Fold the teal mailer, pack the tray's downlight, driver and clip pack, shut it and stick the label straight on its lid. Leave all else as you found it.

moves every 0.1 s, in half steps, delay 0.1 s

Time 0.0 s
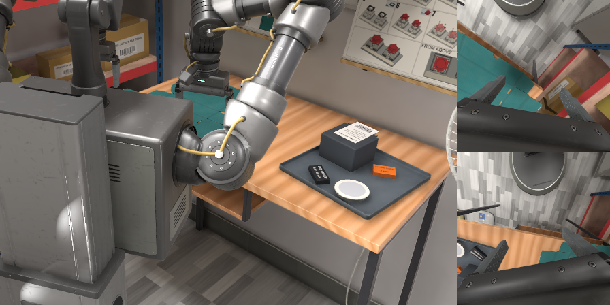C531 R495652546500600500403500524110e550564519 L412664621500600500403500524110e369582578

hold
B500500498
B500500494
B500500487
B500500480
B500500474
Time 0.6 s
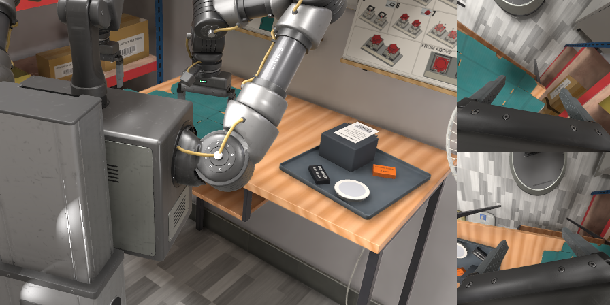C531 R497652545500600500404500527110e551564517 L416664622500600500404500527110e371582579

R502500498 B500500468
L502500500 B500500462
B500500457
B500500452
L502498498 B500500447
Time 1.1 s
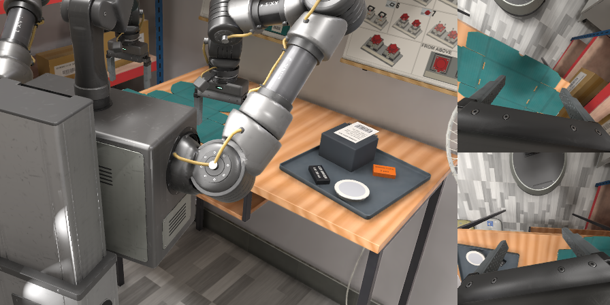C531 R508652536500600500408500540110e557564502 L439664624500600500408500540110e386582588

B500500441
B500500436
L502500498 B500500433
B500500430
R500500498 B500500426
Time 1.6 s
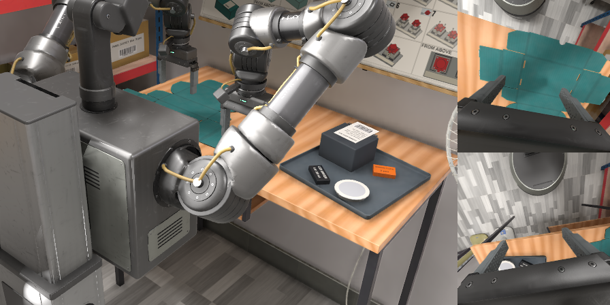C531 R523652518500600500420500561110e562564475 L477664620500600500420500560110e416582597

B500500424
B500500421
B500500419
B500500418
B500500417
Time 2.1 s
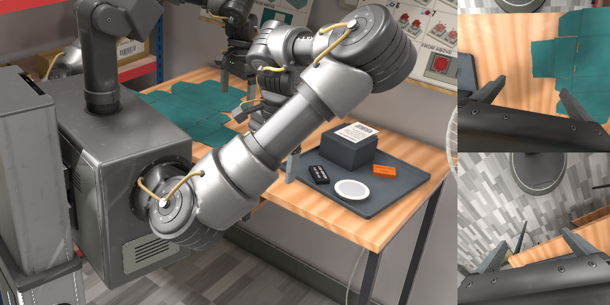C531 R535653492500600500442500581110e560564439 L521664603500600500442500581110e455582599

B500500416
L500498498 B500500415
B500500416
B500500417
B500500420
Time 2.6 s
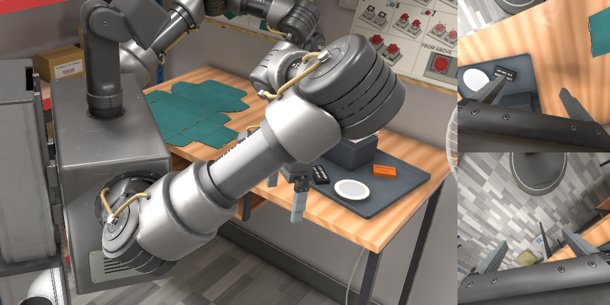C531 R538653461500600500471500596110e546564403 L561664570500600500471500596110e497582587

B500500422
B500500423
B500500426
L500500500 B500500431
B500500433
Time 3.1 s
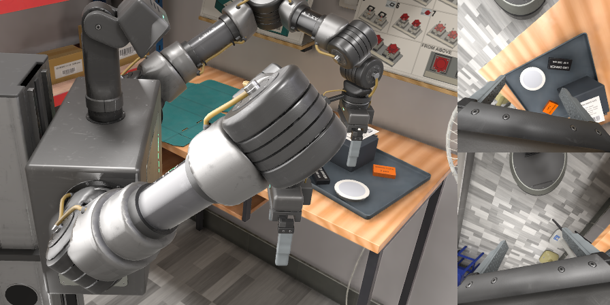C531 R533653433500600500500500600110e523564375 L586664531500600500500500600110e530582566

B500500437
L498500502 B500500442
B500500447
B500500452
B500500458
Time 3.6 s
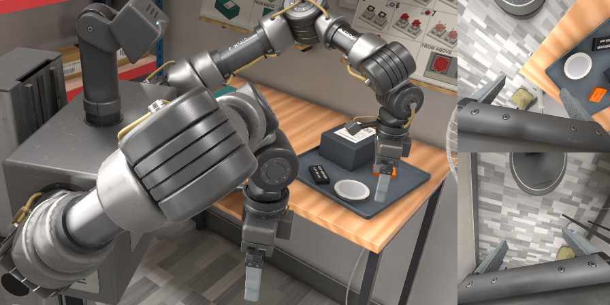C531 R523653413500600500522500598110e499564359 L597664498500600500522500598110e551582543

B500500463
L500500502 B500500469
R502500502 B500500475
B500500482
L501498504 B500500488
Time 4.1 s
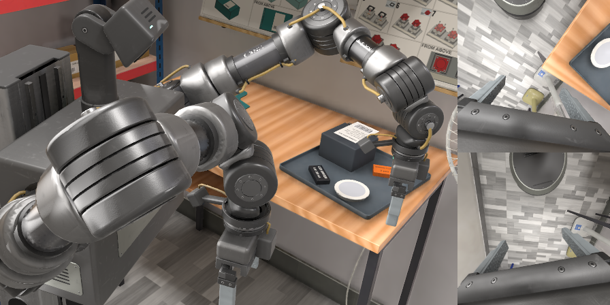C531 R516653404500600500534500594110e484564352 L599664478500600500534500594110e561582527

hold
L500500502 B495500499
B482500501
B467500500
B455500500
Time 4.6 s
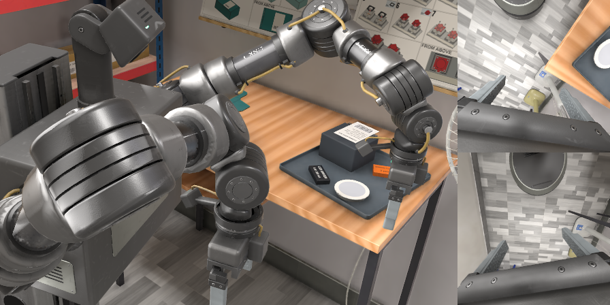C531 R512653404499600500535500594110e479564353 L596665478499600500535500594110e559582526

B447500500
B445500501
R502500500 B447500500
B455500500
B467500500
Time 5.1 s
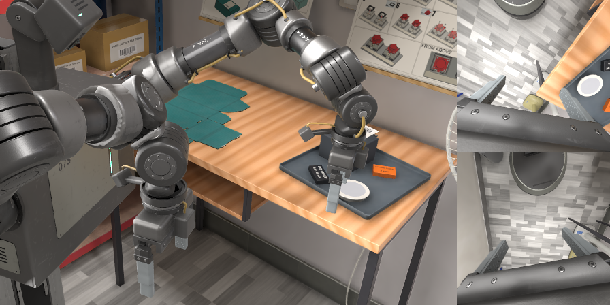C531 R484652415500600500535500594110e453564362 L568664489500600500535500594110e533582536

B482500500
B495500502
B501500507
B501500516
B500500524
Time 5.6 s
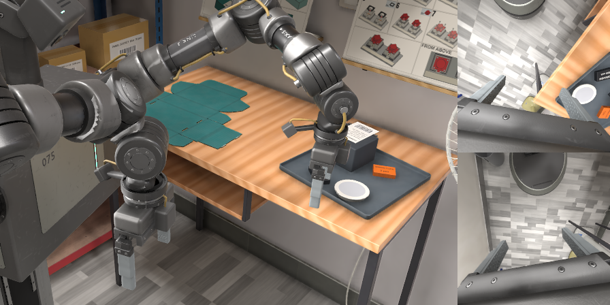C531 R479653418500600500534500594110e446564366 L562664493500600500534500594110e524582540

L495496505 B500500532
L499498504 B500500539
R504502501 B500500547
B500500553
B500500558
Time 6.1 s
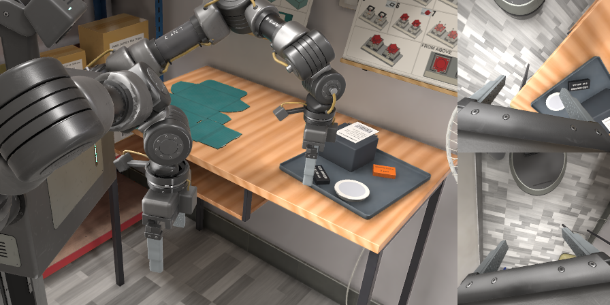C531 R487653430500600500520500598110e460564372 L558664516500600500520500598110e515582556

R498498502 L497498504 B500500564
B500500568
B500500572
B500500576
B500500578
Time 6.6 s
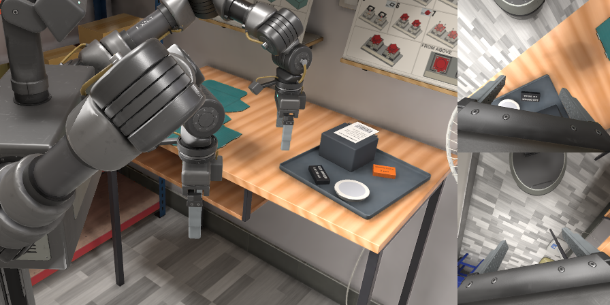C531 R497652453500600500494500600110e485564390 L544664555500600500494500600110e492582581

B500500580
L498500500 B500500583
B500500583
B500500582
B500500579
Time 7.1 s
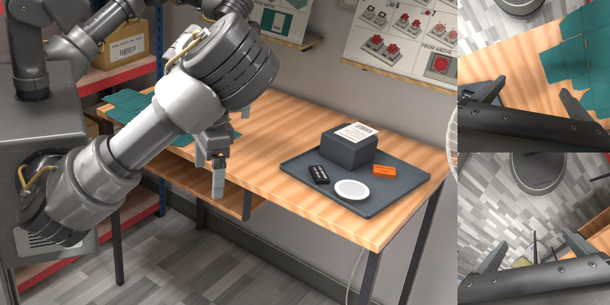C531 R501652483500600500464500593110e509564419 L514664594500600500464500593110e457582603

B500500577
B500500574
B500500571
B500500566
B500500560
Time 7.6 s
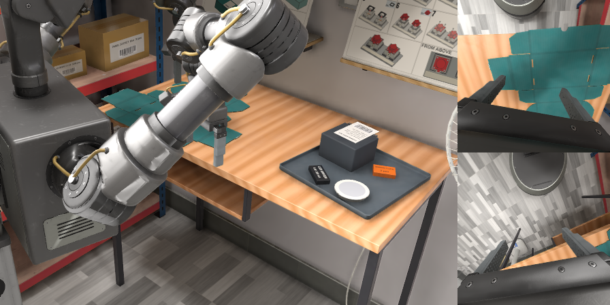C531 R496652510500600500439500579110e522564452 L477664620500600500439500579110e419582613

B500500555
B500500548
L502498498 B500500541
B500500534
B500500526
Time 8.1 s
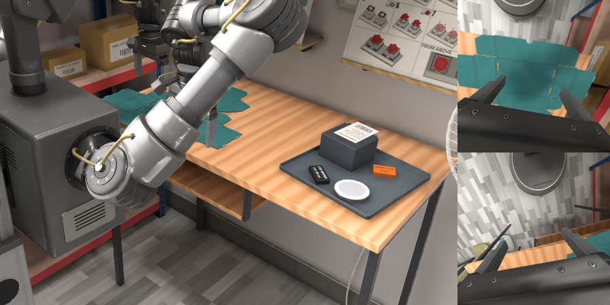C531 R489652527500600500425500566110e525564476 L449664632500600500425500566110e392582613

B500500519
L502500498 B500500511
R502500498 B502500504
B512500500
R502500498 B527500499
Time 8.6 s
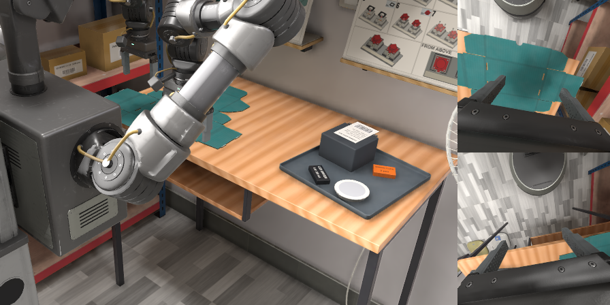C531 R487652531500600500422500562110e525564484 L442663634500600500422500562110e384582613

B541500499
B550500499
B554500500
B554500500
B549500500
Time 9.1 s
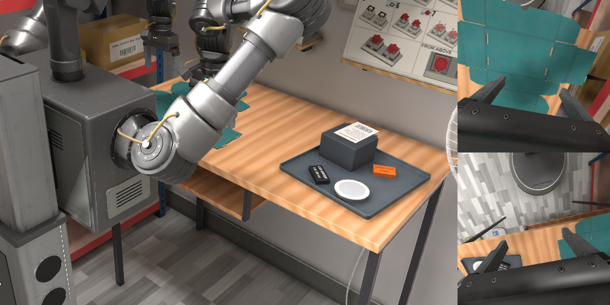C531 R502653551500600500422500562110e539564501 L458664654500600500422500562110e398582630

B539500500
B525500500
hold
hold
hold
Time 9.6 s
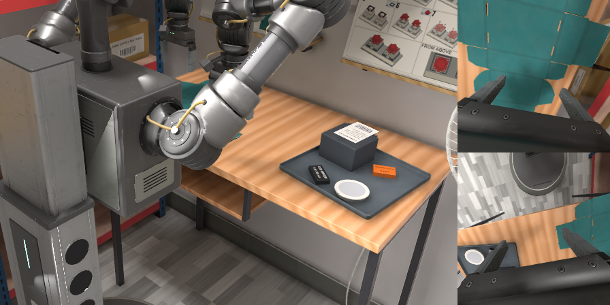C531 R512653563500600500422500562110e550564514 L468664665500600500422500562110e410582644

hold
hold
hold
hold
hold
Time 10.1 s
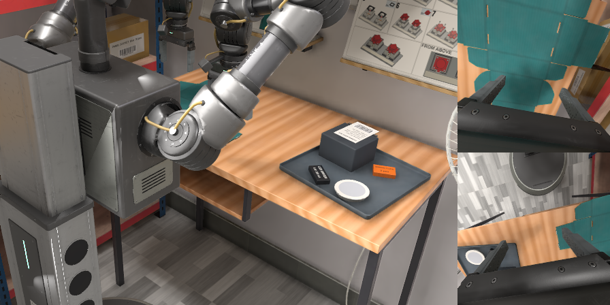C531 R511653562500600500422500562110e550564514 L467664665500600500422500562110e409582644

hold
hold
hold
hold
hold
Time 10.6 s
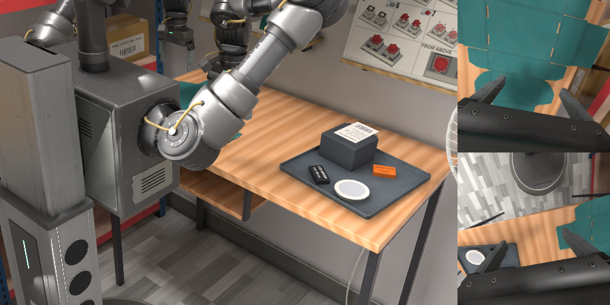C531 R511652562500600500422500562110e550564514 L467664665500600500422500562110e409582643

Re503496507 Le499496504
R500502500 L500502500
Re504490511 Le501492506
Re506490511 Le500492508
Re505486513 Le500488508
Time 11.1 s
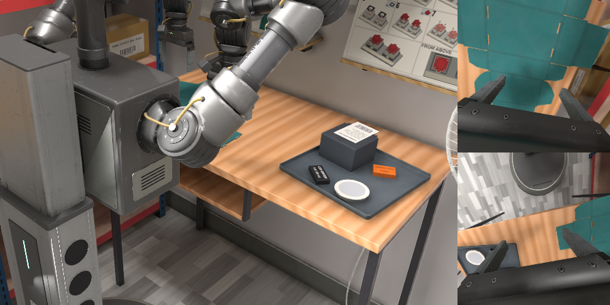C531 R511653562500600500422500562110e551563515 L467664664500600500422500562110e409581644

Re507488516 Le500490508
Re507486516 Le500488508
Re508486518 Le502486511
Re508484520 Le502486511
Re508484522 Le502484511
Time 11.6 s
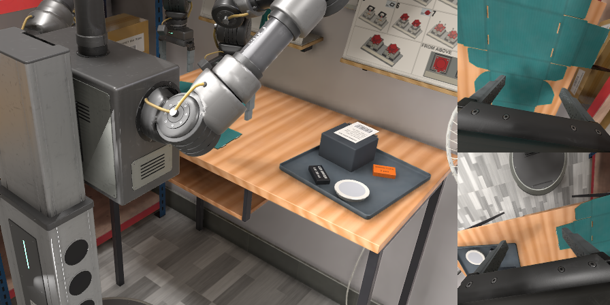C531 R511652562500600500422500562110e552559519 L467664664500600500422500562110e410578646

Re507484524 Le504484511
Re507484526 Le504482511
Re507482526 Le504484511
Re507484526 Le504484511
Re507486526 Le504484511
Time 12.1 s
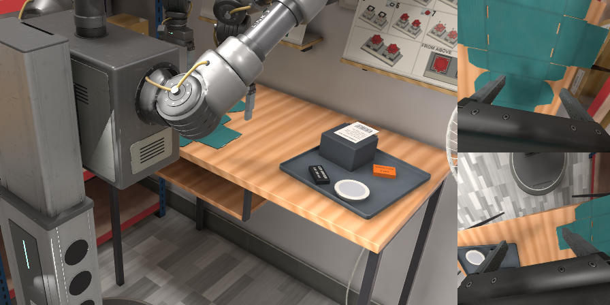C531 R511653562500600500422500562110e554555525 L467664664500600500422500562110e410574649

Re507486526 Le504482509
Re507488526 Le506484509
Re507488526 Le506484509
Re507488526 Le506484509
Re505488526 Le507482508
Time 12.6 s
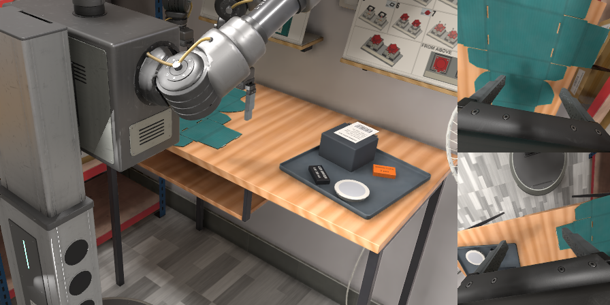C531 R511653562500600500422500562110e556552532 L467664664500600500422500562110e412569652

R500500500e505490526 Le507484508
Re505492526 Le507484508
Re505492524 Le507484508
Re503492523 Le507484506
Re504492521 Le507484506
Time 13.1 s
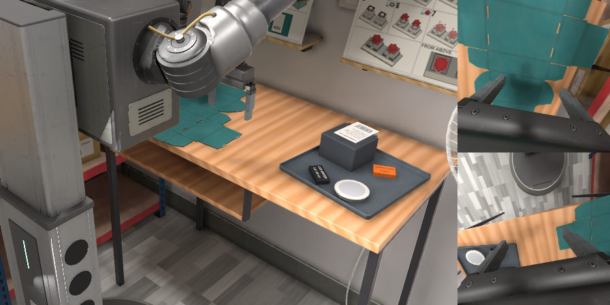C531 R511653562500600500422500562110e557549538 L467664664500600500422500562110e414565653

Re504494521 Le507484506
Re504496519 Le509484504
Re502496519 Le507486504
Re503496517 Le507486504
Re503496515 Le507486504
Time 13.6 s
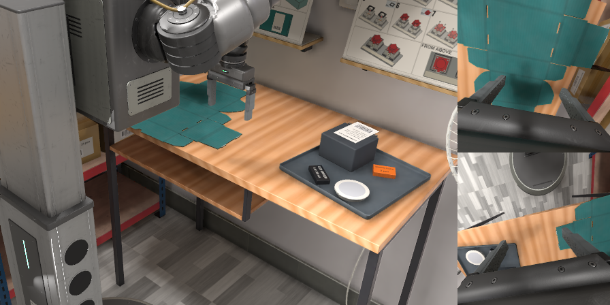C531 R511653562500600500422500562110e558548544 L467664664500600500422500562110e416561655

Re503496515 Le508486502
R500498500e501496515 Le510486502
Re501496513 Le508486502
Re500496508 Le506490501
Re501498506 L500498500e504492501
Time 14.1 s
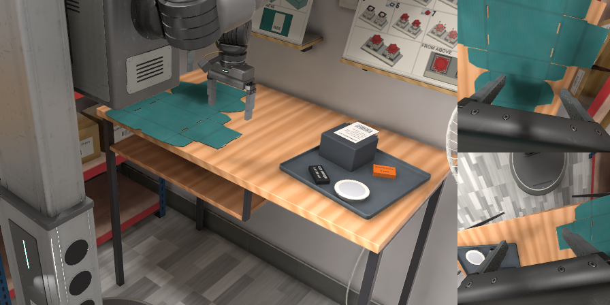C531 R511652562500600500422500562110e558547547 L467664664500600500422500562110e418558655

Re501498504 Le504492499
Re501496504 Le504492499
Re501498504 Le504494499
hold
hold
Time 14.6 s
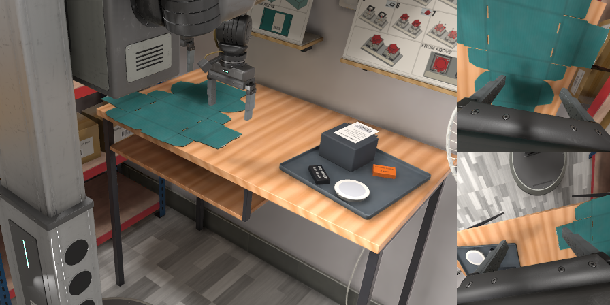C531 R511652562500600500422500562110e559546549 L467664664500600500422500562110e419556655

R500498500e500498500 Le500498500
hold
hold
hold
R501510513500538500488 L471498504500538500488e465504513
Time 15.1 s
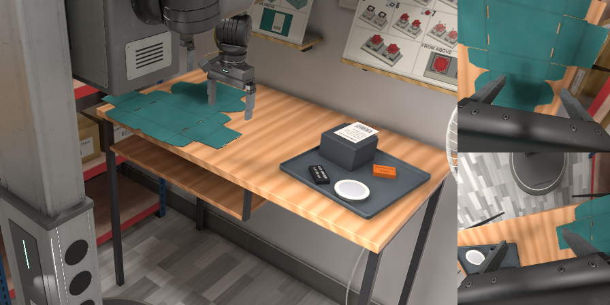C531 R511652562500600500422500562110e559546549 L467664664500600500422500562110e419556655

R503522527500576500475 L439498508500576500475e428516522
R501528535500596500500 L418500511500596500500e407520525
R500528539500598500476 L414502511500598500471e415508517
R502528539500600500500 L412498510500600500500e416496513
R504530538500598500488 L414498509500598500488e414498509
